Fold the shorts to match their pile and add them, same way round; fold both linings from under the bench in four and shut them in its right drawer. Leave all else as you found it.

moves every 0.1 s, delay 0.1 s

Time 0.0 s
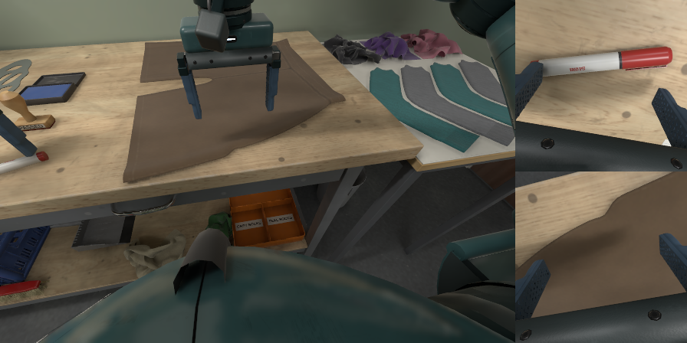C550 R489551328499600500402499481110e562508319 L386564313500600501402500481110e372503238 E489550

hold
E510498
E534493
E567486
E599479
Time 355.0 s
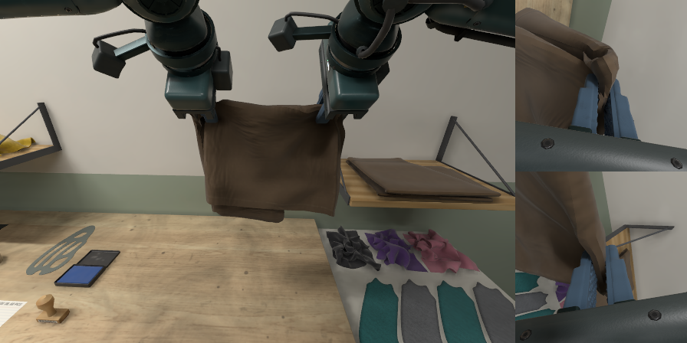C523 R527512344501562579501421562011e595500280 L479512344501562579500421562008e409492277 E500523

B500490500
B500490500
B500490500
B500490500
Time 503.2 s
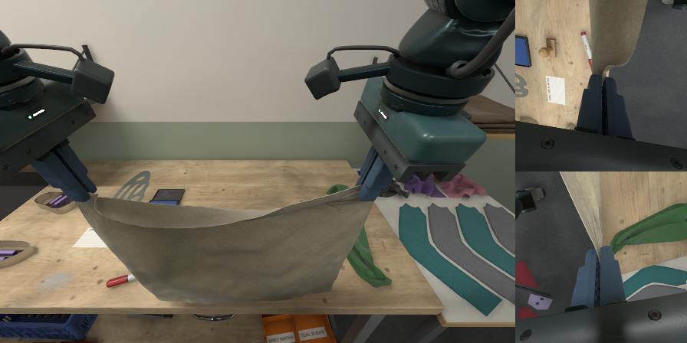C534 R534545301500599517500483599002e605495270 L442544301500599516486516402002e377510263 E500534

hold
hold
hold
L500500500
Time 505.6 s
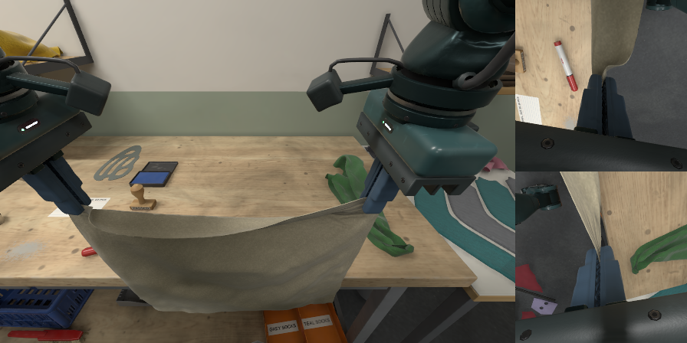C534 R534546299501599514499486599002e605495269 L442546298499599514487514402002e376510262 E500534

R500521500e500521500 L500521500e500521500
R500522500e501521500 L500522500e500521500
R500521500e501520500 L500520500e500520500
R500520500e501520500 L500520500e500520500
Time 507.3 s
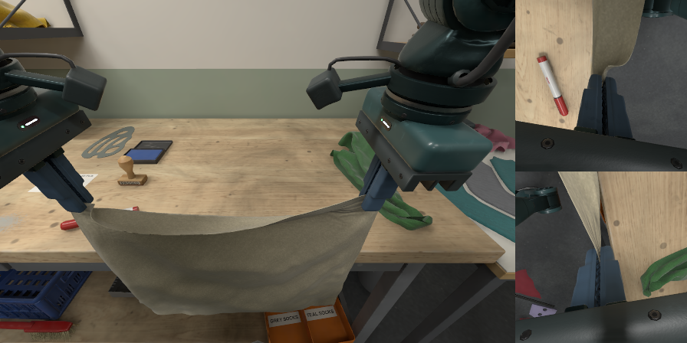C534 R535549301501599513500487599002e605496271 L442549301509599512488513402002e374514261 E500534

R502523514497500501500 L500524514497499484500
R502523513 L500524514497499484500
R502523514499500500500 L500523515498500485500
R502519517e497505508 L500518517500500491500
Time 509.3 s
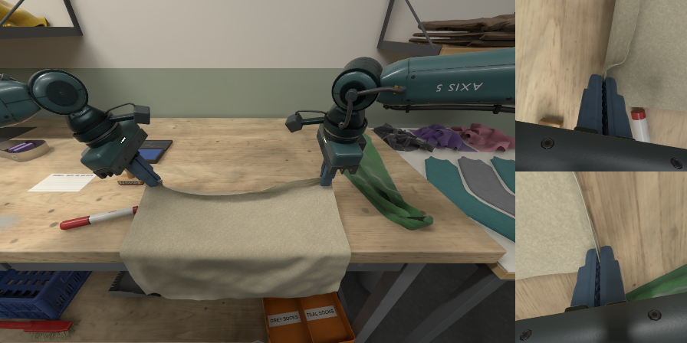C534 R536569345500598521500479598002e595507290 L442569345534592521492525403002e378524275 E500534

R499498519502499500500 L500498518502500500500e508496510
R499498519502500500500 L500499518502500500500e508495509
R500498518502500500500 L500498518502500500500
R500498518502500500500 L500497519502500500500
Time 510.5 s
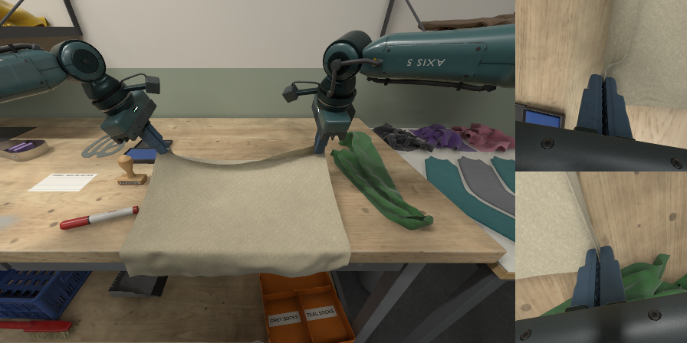C534 R536559364500595530500470595002e587506294 L442559364534590528492533406002e387520284 E500534

R500498502501500500500 L500498502
hold
L500500500
hold
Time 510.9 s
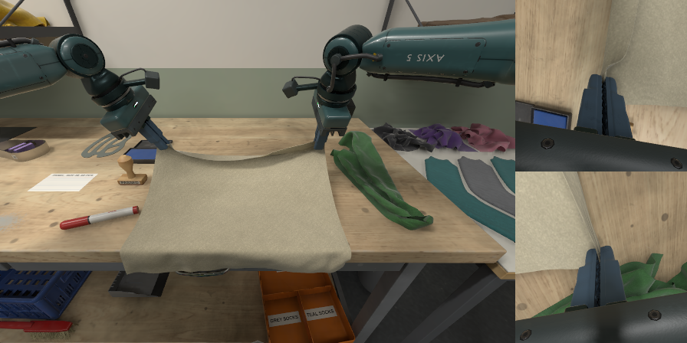C534 R536559365500595531500469595002e587506294 L442558364534589529492534406002e387520284 E500534

hold
hold
hold
R502498505 L503498505
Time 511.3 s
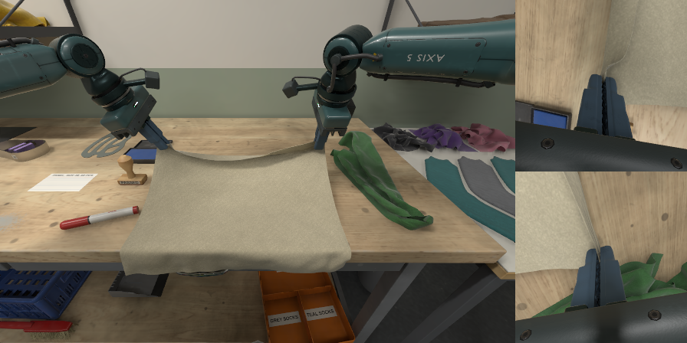C534 R536559365500595531500469595002e587506294 L442558364534589529492534406002e387520284 E500534

R505496510501500500500 L505497510501500500500
R506497513 L506497513502500500500
R506497513502500500500 L506496513
R505496513503500500500 L506496513502500500500
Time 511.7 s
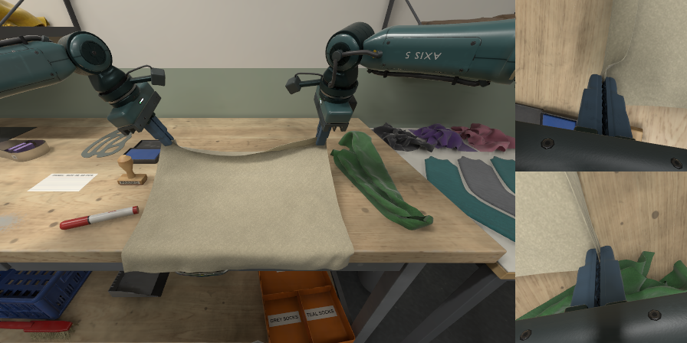C534 R538557370500595532500468595002e586507295 L444557369534589531492535407002e390519288 E500534

R505495513 L506496512
R503494511502500500500 L503495511502499500500
R501493510 L501493510502500500500e507495504
R500493510502500500500 L500492510502500500500e507494504
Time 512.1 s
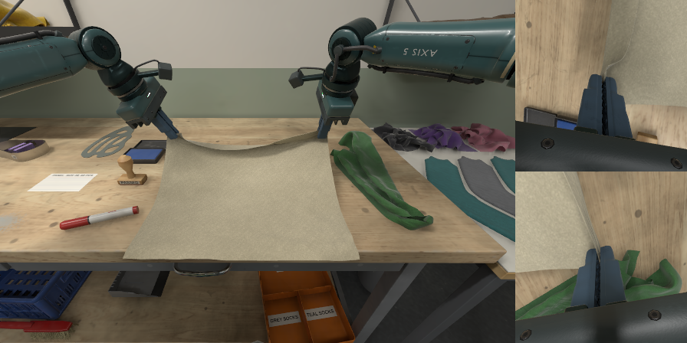C534 R539554375500594535500465594002e584507296 L446555374534588533492538408002e394518290 E500534

R500493509 L500492510502500500500
R500492509502500500500 L500493510
R500493509502500500500 L500493508501500500500
R500495506 L500495505
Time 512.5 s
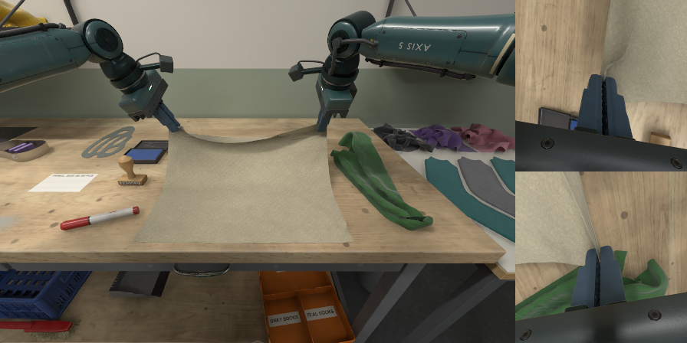C534 R539552378500593537500463593002e583507297 L446552378534587534492539408002e396518292 E500534

L500498502501500500500
hold
R500500500
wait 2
R500497490501500500500 L497498491501500500500
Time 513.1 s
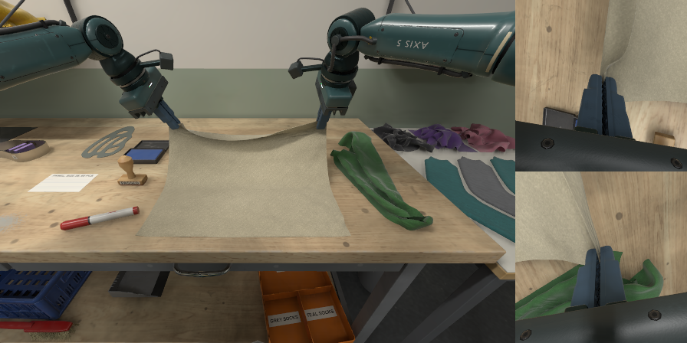C534 R539551379500593537500463593002e582507297 L446551379534587535492540409002e397517293 E500534

R501494481502500500500 L495495481502500500500
R502491476502500500500 L494492476502500500500
R502492477502500500500 L495493477502500500500
R501496480 L497497480502500500500
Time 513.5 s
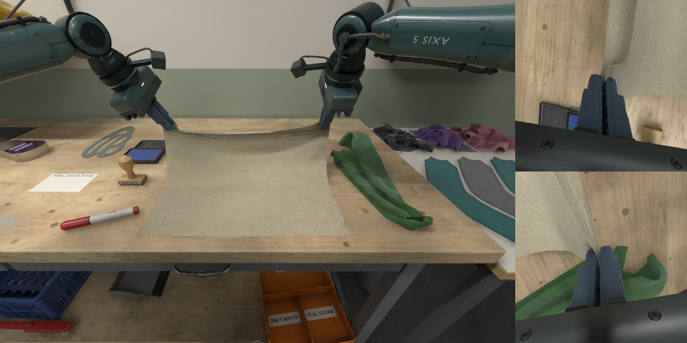C534 R540549371500592540500460592002e589504292 L444549371534586538492543410002e389517286 E500534

R500499482501500500500 L499499482
R500500483501500500500e509494489 L499500483501500500500e490498487
R501500483501500500500 L499500483
R501499483502500500500 L499500483501500500500
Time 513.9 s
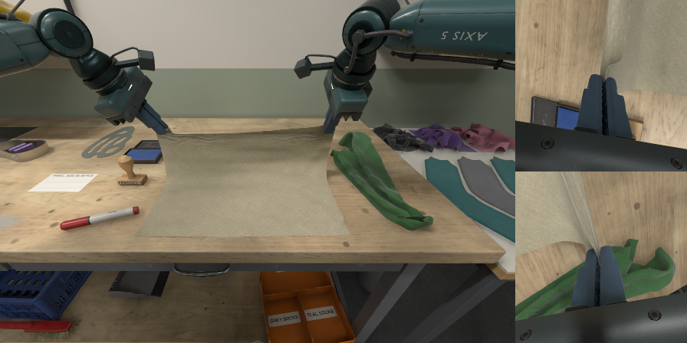C534 R540548363500591542500458591002e593501287 L444548363535585540492545411002e384516279 E500534

R500501483 L500501483502500500500
R501507483501500500500 L500506483
R501511483 L500511483
R500513483501500500500 L500514483501500500500
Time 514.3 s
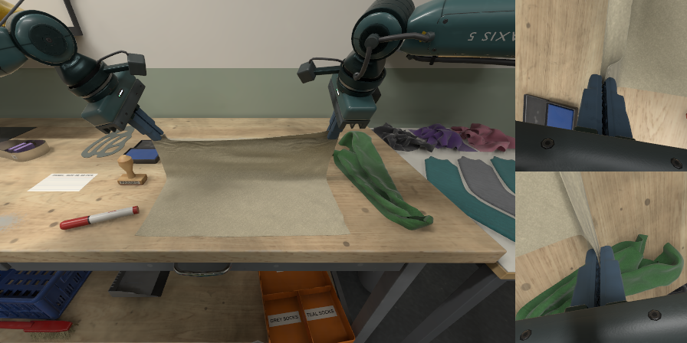C534 R540550356499590544500456590002e598501284 L444550355535584542492547412002e379519274 E500534

R500514483 L499514483
R500514483 L499514483
R501514483501500500500 L500514483501500501500
R501514483 L500514483
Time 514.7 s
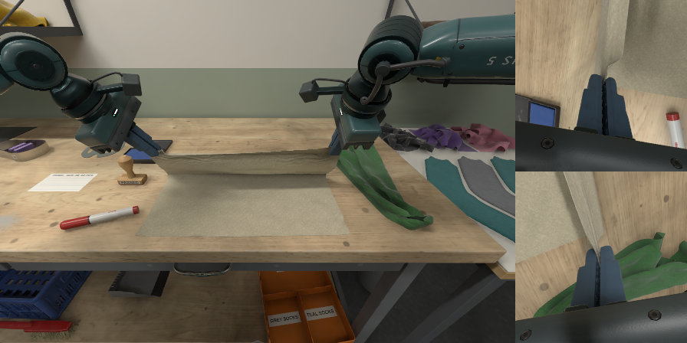C534 R540555348499589545500455589002e602503281 L444556348535584543492548413002e375522269 E500534

R500514482 L500514483501500500500
R500514483e505499495 L499514483
R500514483501500499500 L499514483
R501512485 L499512485
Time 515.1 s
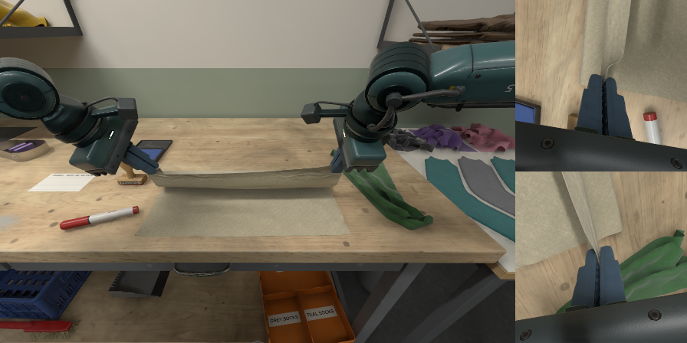C534 R540562341499589546500454589002e605503279 L444562341535583544492549413002e371526264 E500534

R501511487 L500511487
R500510489 L500511489
R500511488 L500510489
R500510488 L499510489
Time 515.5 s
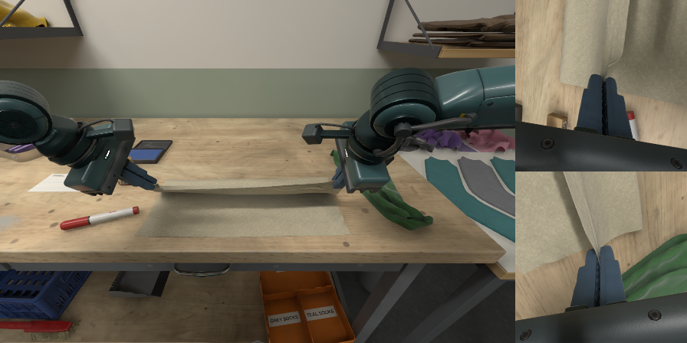C534 R540567335500588547500453588002e606505278 L444567335535583544492549413002e369529261 E500534

R501510489 L499510488
R501510489 L499510488
R500511488 L500510489
R500511488 L500510489
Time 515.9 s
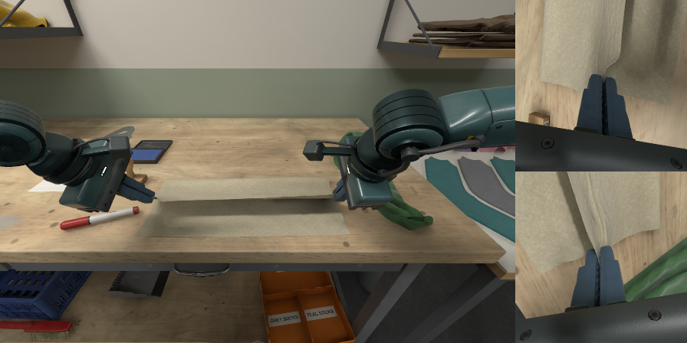C534 R540571330500588547500453588002e607506278 L444572330535583544492549413002e368531257 E500534

R500510489 L500510489
R501509490 L499509490
R501508492 L499508492
R500507493 L500508493
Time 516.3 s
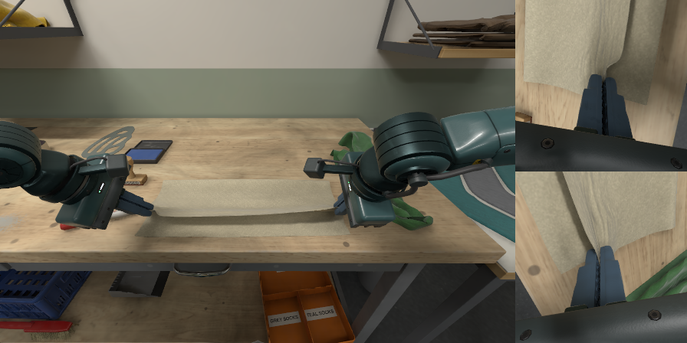C534 R540576326500588547500453588002e608507278 L444576325535583544492549413002e367534254 E500534

R500507493e500499499 L500507493
R501507492e500499499 L500507493501500500500e498501494
R500506493500500500500e501500500 L500506493
R500504496 L500503496
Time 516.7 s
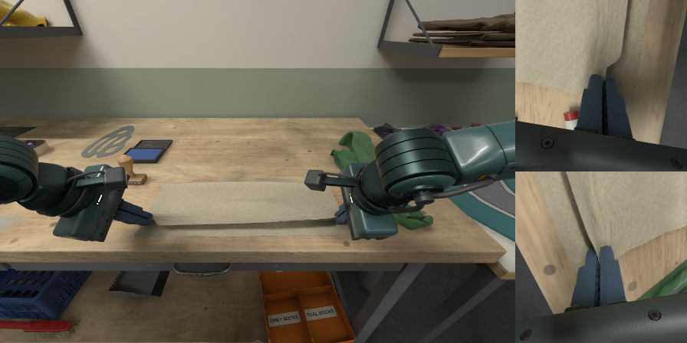C534 R540578322500588547500453588002e608507278 L444579322535583544492550414002e366535252 E500534

L499502498
hold
hold
R500500497 L500501499
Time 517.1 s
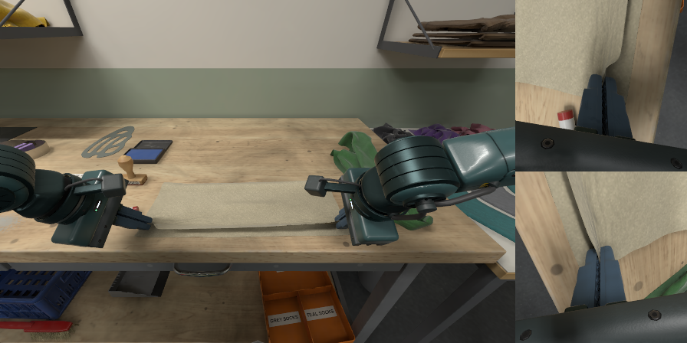C534 R540579322500588547500453588002e608507278 L444579322535583544492550414002e366535251 E500534

R501500495500500500520 L500501497499500500520
R501498496 L499500498
R500497498 L499499499
hold
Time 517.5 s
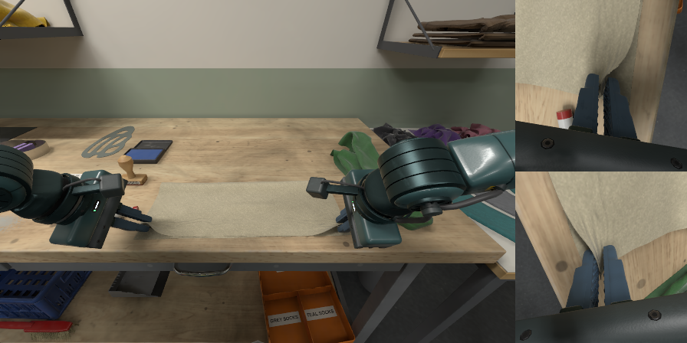C534 R540579320500588547500453588016e609507277 L444578321535582544492550414016e365535251 E500534

hold
R500500500 L500502498
R500499499 L500502497
R500499498 L501502497
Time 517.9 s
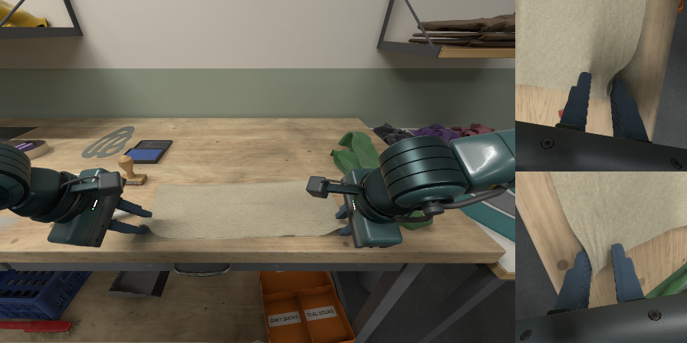C534 R540578320500588547500453588022e609507277 L443578321535583544492550414021e365535250 E500534

R500499497 L501502497
R500499493498500500500 L500501492498500500500
R500499488496500500500 L500501487496500500500
R500499486495500500500 L500500486495500501500
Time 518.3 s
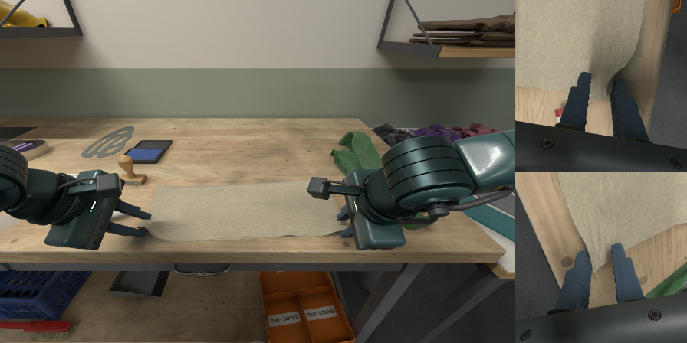C534 R540578318500589545500455589022e609507276 L444578318535583543492548413022e365536249 E500534

R500498486495500500500 L500499486495500500500
R500498487496500500500 L500498487495500500500
R500496487495500500500 L500496487495500500500
R504486491492501500500 L497486490492500500500
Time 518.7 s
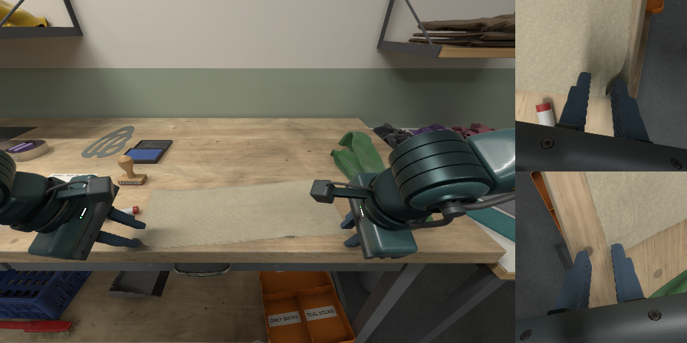C534 R540577312500592539500461592022e610506274 L444578312534587536492541409022e365536248 E500534

R507474495490501500500e505493487 L493474494489500500500
R509469496489500500500e505493486 L492468496489500500500
R508470496489500500500 L492470496489500500500
R505481497493500500500 L495481497493500500500
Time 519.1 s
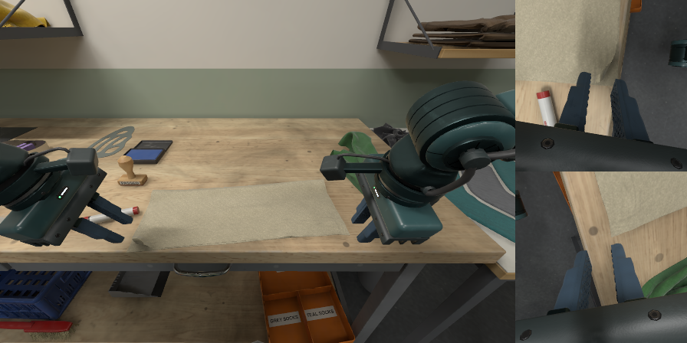C534 R543567309500597525500475597022e613504269 L441567309534591524492528404022e366532250 E500534

R501494499
hold
hold
hold
L500500500
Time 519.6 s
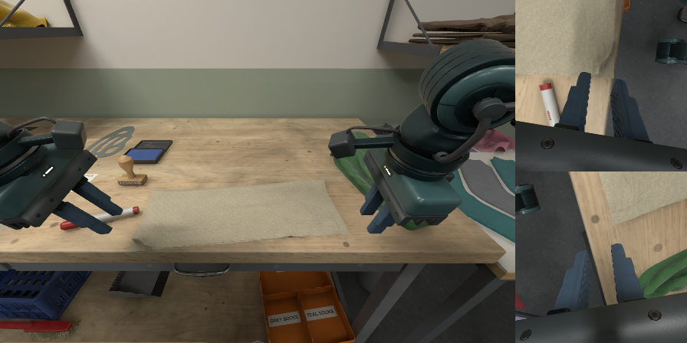C534 R544563308500598521500479598022e613504269 L440564309535592520492524403022e366531251 E500534

R500498500 L500498500
R500492500e499492500 L500492500e500490500
R500484500e499483500 L500484500e500481500
R500478500e499477500 L500477500e500477500
R500474500e500477499 L500474500e501476501
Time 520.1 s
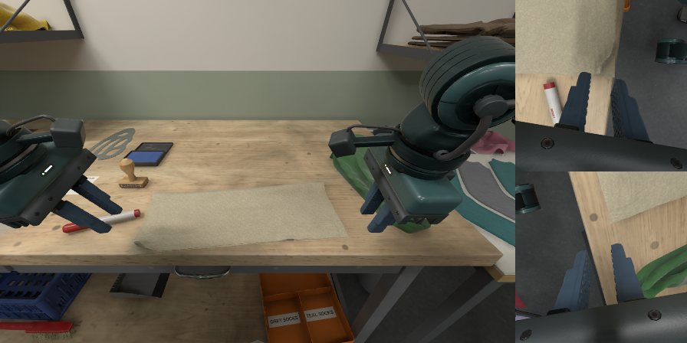C534 R544563308500598521500479598022e613502269 L440563309534592520492524403022e366529251 E500534

R500473500e500477499 L500474500e501476501
R500477500e500478500 L500477500e500478501
R500478500e500478500 L500478500e500478501
R500479500e500479500 L500479500e500478500
